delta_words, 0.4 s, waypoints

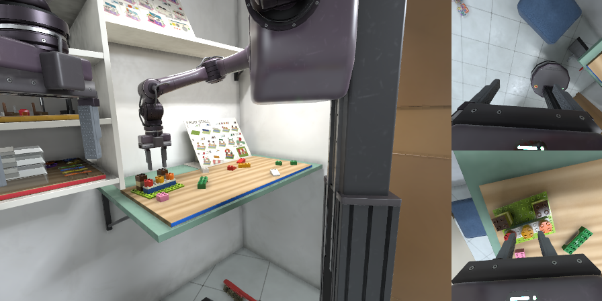R -271 195 823, 0 100 0, 79 0 62, 46. L -204 48 252, 0 100 0, 19 0 98, 110. Base. Camera 308, -1 17 98, 100 4 0

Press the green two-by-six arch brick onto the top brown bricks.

R right 123 down 22 away 29 cw 28 L right 0 B500500500
